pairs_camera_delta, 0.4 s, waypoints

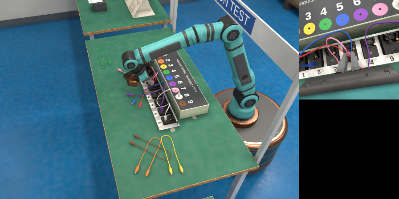R 8 -104 1625, 51 48 71, 28 69 -67, 12. Base. Camera 1962, 0 -69 -72

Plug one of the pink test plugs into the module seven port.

position x=-2 y=+5 z=+0 grip=-11 | base forward=+0 left=+0 turn_left=+0.0
